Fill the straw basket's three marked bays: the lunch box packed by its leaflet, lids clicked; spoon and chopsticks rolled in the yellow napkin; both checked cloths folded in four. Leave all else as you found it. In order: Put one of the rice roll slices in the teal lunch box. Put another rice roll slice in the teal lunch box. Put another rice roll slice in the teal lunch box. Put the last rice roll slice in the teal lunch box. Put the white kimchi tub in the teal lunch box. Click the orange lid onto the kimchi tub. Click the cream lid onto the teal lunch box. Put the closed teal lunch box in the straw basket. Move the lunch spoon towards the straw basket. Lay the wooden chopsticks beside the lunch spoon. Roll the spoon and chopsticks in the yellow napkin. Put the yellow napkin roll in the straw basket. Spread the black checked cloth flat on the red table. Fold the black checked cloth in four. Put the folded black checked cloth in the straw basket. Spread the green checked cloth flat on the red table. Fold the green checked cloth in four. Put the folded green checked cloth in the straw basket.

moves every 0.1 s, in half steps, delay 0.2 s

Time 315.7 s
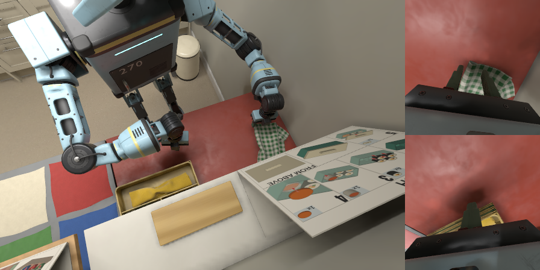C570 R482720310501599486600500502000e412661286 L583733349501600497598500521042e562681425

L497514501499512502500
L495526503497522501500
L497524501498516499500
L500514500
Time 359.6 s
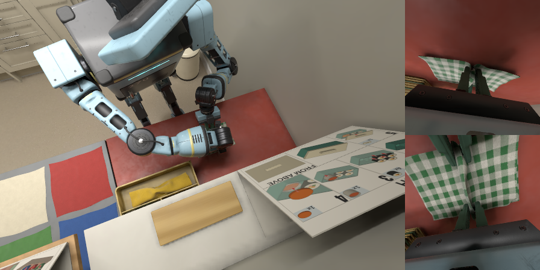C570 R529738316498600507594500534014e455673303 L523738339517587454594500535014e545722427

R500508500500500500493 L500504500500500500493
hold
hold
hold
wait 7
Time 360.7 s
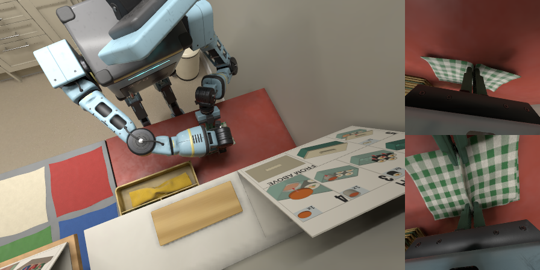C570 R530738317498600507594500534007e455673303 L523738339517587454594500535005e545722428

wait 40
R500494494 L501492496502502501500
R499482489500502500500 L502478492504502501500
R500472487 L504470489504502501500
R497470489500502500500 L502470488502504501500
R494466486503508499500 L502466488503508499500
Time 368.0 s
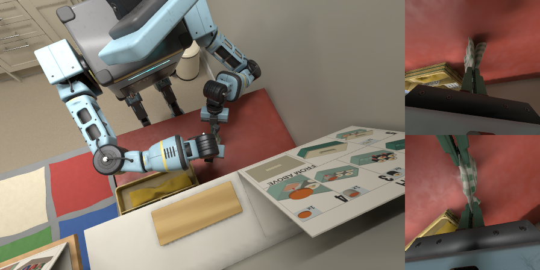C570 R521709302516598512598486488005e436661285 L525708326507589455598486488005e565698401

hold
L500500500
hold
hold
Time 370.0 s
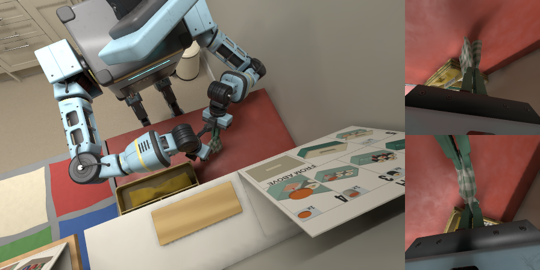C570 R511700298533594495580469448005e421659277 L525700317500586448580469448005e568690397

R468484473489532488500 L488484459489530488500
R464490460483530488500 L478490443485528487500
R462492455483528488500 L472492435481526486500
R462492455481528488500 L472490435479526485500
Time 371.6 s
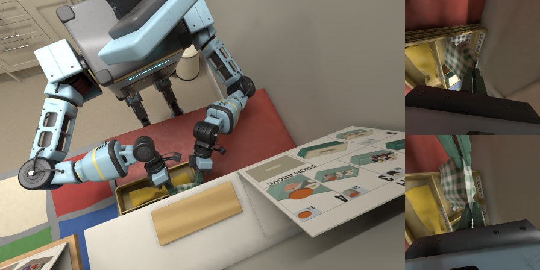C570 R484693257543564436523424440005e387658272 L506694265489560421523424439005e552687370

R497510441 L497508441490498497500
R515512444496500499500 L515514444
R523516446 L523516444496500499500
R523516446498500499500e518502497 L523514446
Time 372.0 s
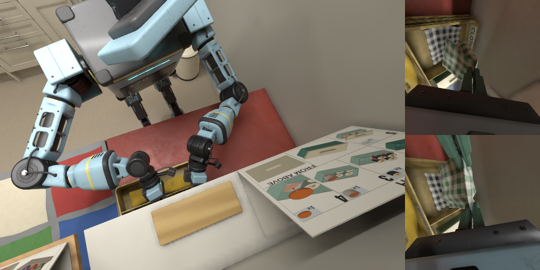C570 R481695243545558432521419445005e380660273 L504695251492555417521419445005e544687363

R521514446496500499500e520502498 L523514446
R521514446e521506498 L523514446497498501500
R521516446499500497500e523508499 L521514446496498499500
R521514452e523508499 L522516450
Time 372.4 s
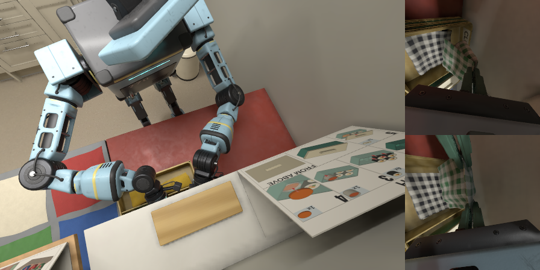C570 R487698231545556430521418447005e384662273 L509698239492553416520418446005e539684358

R511506470498500499500e515504500 L514506469
Re502502501
hold
R499500502
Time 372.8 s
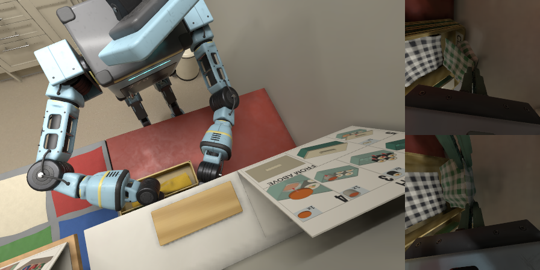C570 R490701222545555430520417448005e389663272 L512701230493552415520417447005e532680352

hold
hold
hold
R500500500
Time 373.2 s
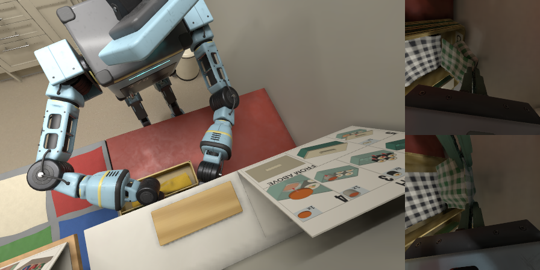C570 R490701222545555430520417448005e389663273 L512701231493552415520417448005e532680352

hold
hold
hold
hold
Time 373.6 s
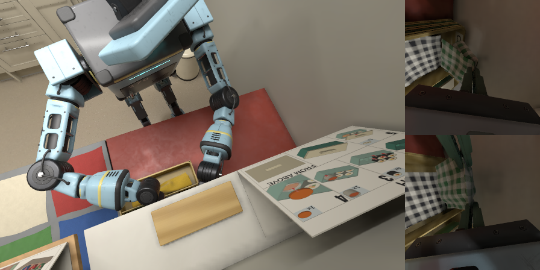C570 R490701222545555430520417448005e389663272 L512701231493552415520417448005e532680352

hold
hold
hold
hold
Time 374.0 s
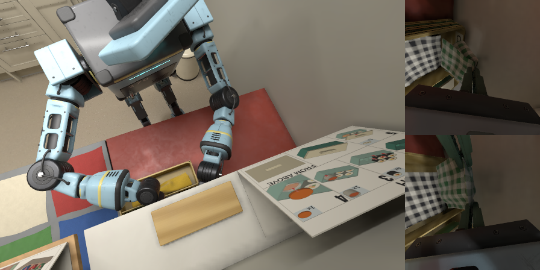C570 R490701222545555430520417448005e389663272 L512701231493552415520417448005e532680352

hold
hold
hold
hold
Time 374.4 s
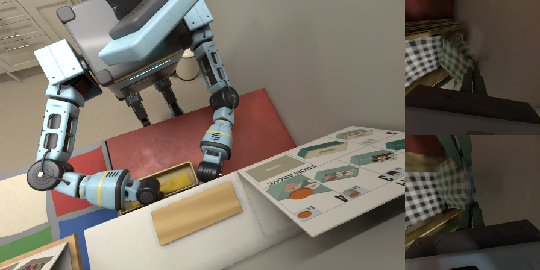C570 R490701222545555430520417448005e389663272 L512701231493552415520417448005e532680352

hold
R505500485498500499500 L505502485498500499500
R511502472497500497500 L511502470496500499500
R513502466495500496500 L511500464494500498500
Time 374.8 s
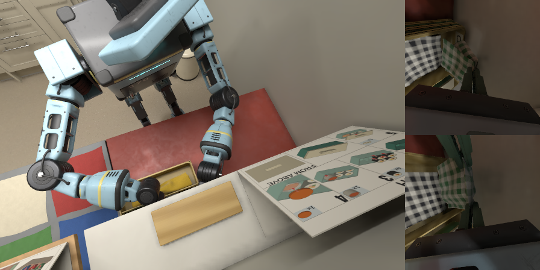C570 R490701222545555430520417448005e389663272 L512701230493552415520417448005e532680352

R512504468 L510504468
R506514481 L506514481
R499524497502500501500 L501524496502500501500
R495528511508500502500 L497528510506500502500
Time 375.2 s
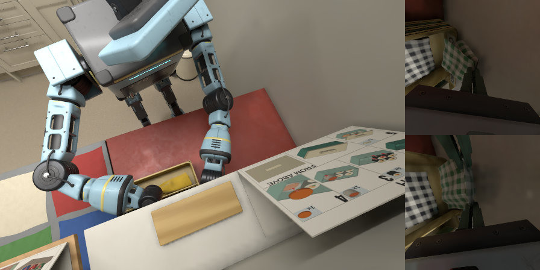C570 R492701215546552428519415450005e392664273 L514702224493550414519416450005e525675348

R494524519509500505500 L493524517510500503500
R492522520509500505500 L494522521511500504500
R491522522511500504500 L491522522511500505500
R490524526515500505500 L490526526515500507500
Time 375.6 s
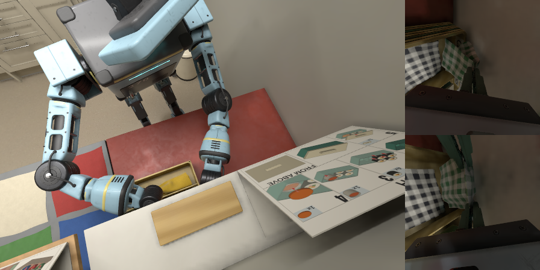C570 R491707217545557431521419446005e392666273 L514707225492554416521419446005e524677348

R489526530519500508500e496490499 L489526530519500508500
R487526529519500508500 L488524532519500506500
R487522527517500507500 L487524529517500505500
R492514519511500505500 L493516517511500504500
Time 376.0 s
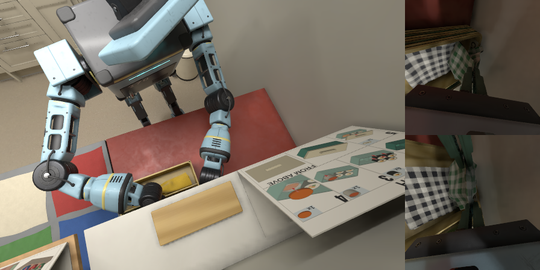C570 R489713223542567439524427437005e391666273 L511713231490563423525427437005e527679350

L498506506
L500500500
R500500500
hold
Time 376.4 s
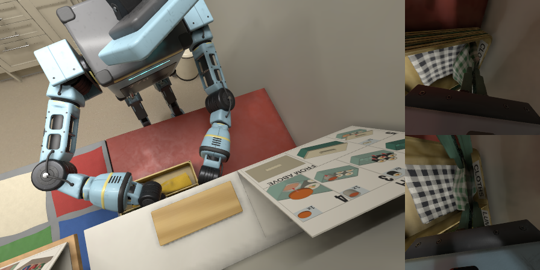C570 R488715226540572443526431432005e391665273 L510715235488568428526432432005e528680351

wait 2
R495514515511500504500 L493514515511500504500
R489528530523500507500 L489528528523500507500
R486532533526500510500 L487532534527498508500
R486530533526500510500 L487532534527498508500
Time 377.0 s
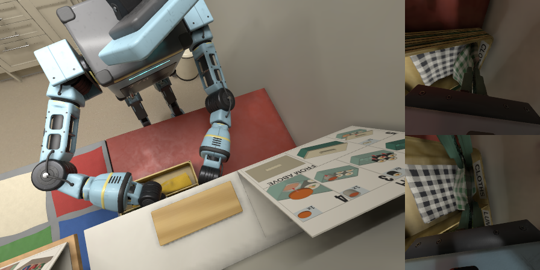C570 R487717228539574446527434430005e391665273 L510717236488570430527434429005e528680351

R488530532522500509500 L488530532522500509500
R489528530520500508500 L488528532520500508500
R488526532520500508500 L488528532520500508500
R487524529519500508500 L487524527517500505500
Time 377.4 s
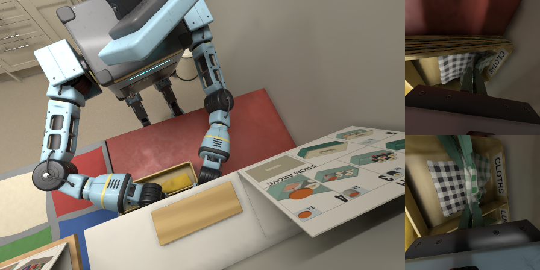C570 R484723235534585461531450419005e391666273 L507723243483581444532451419005e526681350

R492516519 L492516519511500504500
hold
hold
hold
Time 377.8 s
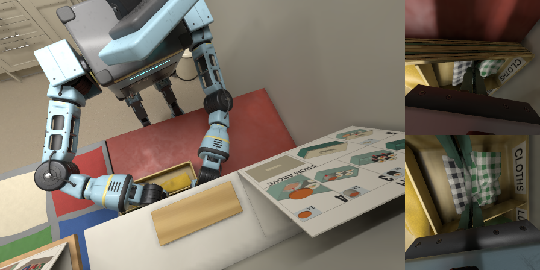C570 R482728241530591471533462413005e391667273 L504728249479587454534462414005e526682351

hold
hold
R498504506500500500511 L498502506500500500511
R495506511500500500517 L495506511500500500517
R493506517 L493506517e519510512
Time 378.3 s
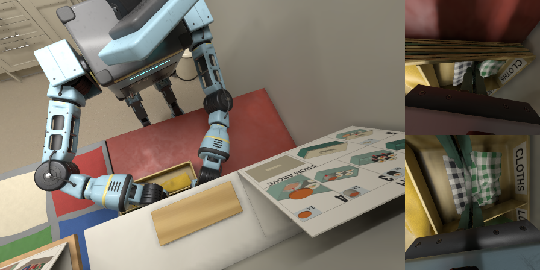C570 R482728241529591471533462414005e391667273 L505728249479587455534463414005e526682351

R492502519500500500503 L492502519
R492498519502498501500 L494498519
R493496517 L495498517502500501500
R495494515502500501500 L493496515
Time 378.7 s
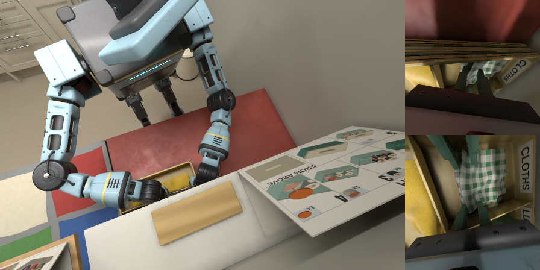C570 R481729245529591471533462414023e390667273 L503729253479587455534463414022e529684353

R495494515 L493494515502500501503
R494482513496500499500e488486498 L495482515496502499500
R495468511489500496500 L494468513489502496500
R496462511485500493500 L496462511485500495500
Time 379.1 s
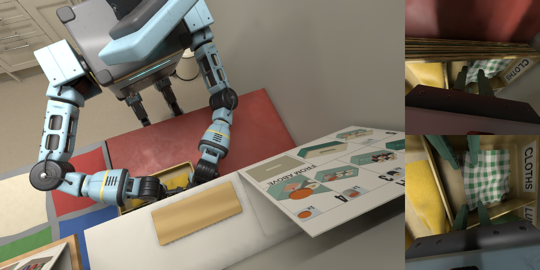C570 R479728248529592473534463413023e388667273 L502728256479587455534464413024e532686355

R496462513485500493500 L494462513487500496500
R492462520487500496500 L491462522489500496500
R487460529489500496500 L489460530489500496500
R487458534491500495500 L487460534489500495500
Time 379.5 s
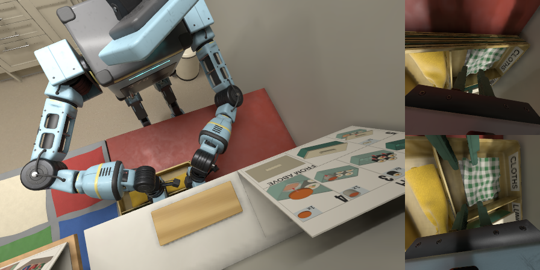C570 R478719251533587463532452418023e384664273 L500719259482582446532453418025e538687359

R488462532491500495500 L486462533491500495500
R492478519 L492478520494500498500
hold
hold
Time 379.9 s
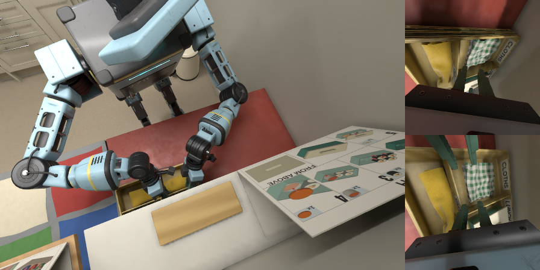C570 R475711258536582456530445422023e379661273 L498711266485578440530446422025e544688363

hold
R483486520502500501520 L506486527503494499518
R469470539503500503538 L512472556506486500537
R464464543503500503500e472476504 L515464565506482500500
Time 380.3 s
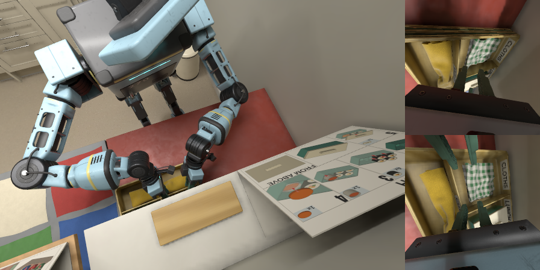C570 R475711258536583457530446422023e379661273 L498711267486578440531446422027e544688364

R464466541504500501539e475476505 L516466564507482498532
R464468541506500502500e474480504 L516468564507482498500e528486517
R467470540e477484506 L515470561507484498500
R480478525502500501500 L512480537504490499500
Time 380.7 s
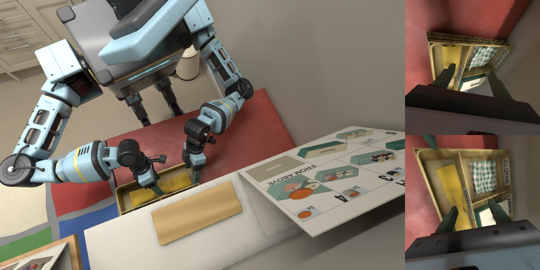C570 R467703268535584459531448420077e373657274 L501703281494581442541449424080e550687368

L505496512
hold
hold
hold
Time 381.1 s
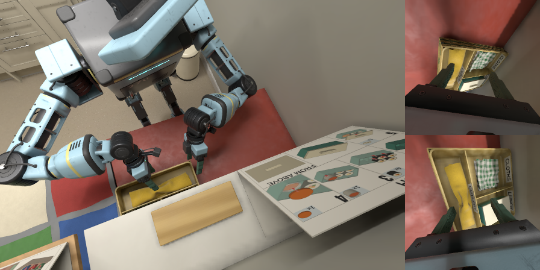C570 R463700272534585460531449419080e370654275 L503700288498582443545450426080e553685370

hold
L500498500
R502500501 L500498500
hold
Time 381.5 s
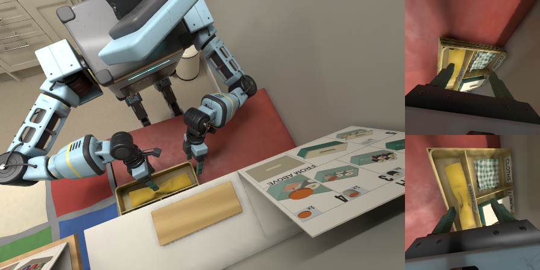C570 R463700272534585460531450419080e370654275 L503700288498582443545450426080e553685370

hold
hold
B496500500
B486500500
B471500500
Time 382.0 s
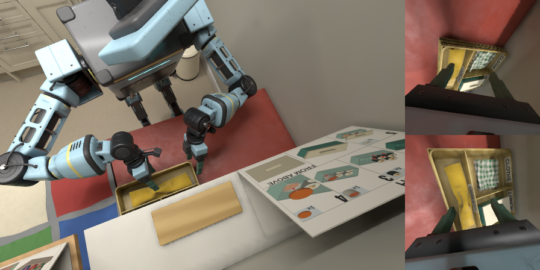C570 R464700272534585460531450419080e370654275 L503699288498582443545450426080e553685370

B457500499
B448500499
B444500499
B444500500
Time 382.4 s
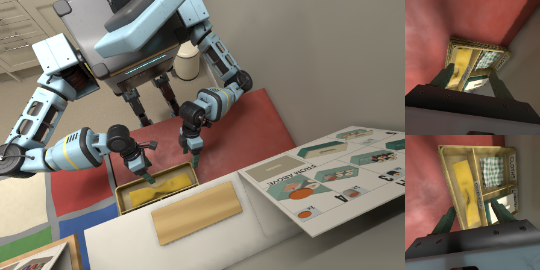C570 R458700281534585460531450419080e364654285 L497700297498583444545451426080e547685379

R501500498 B449500500
B457500499
L501502498 B470500499
B485500500
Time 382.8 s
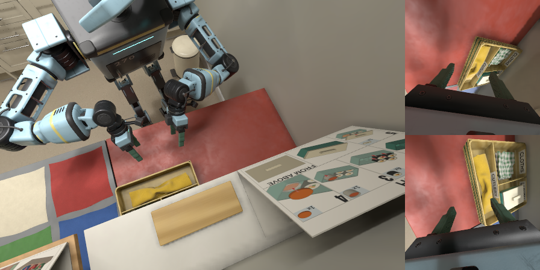C570 R444699303534585460531449419080e350654305 L483699318498582443545450426080e534685400

hold
hold
hold
hold
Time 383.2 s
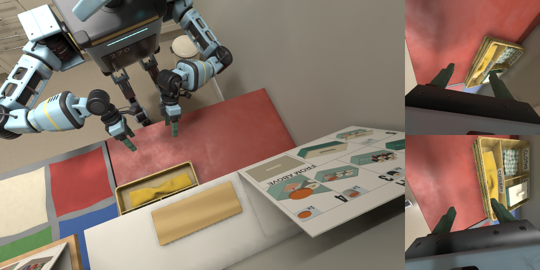C570 R438699310534585460531449419080e345654313 L478699326498582443545450426080e529685407

hold
hold
hold
hold
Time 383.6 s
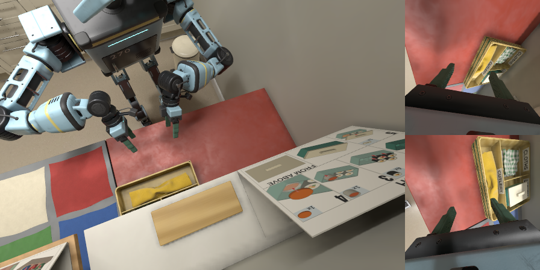C570 R439699309534585460531450419080e346654312 L479699325498582443545450426080e529685406

hold
hold
hold
hold
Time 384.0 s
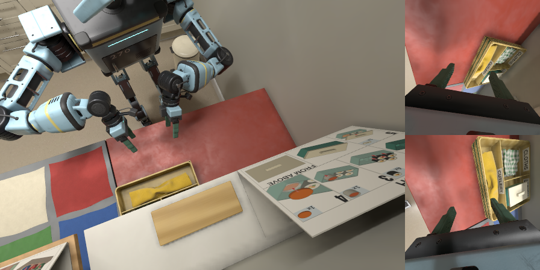C570 R439699309534585460531450419080e346654312 L479700325498582443545450426080e529685406

hold
hold
hold
hold
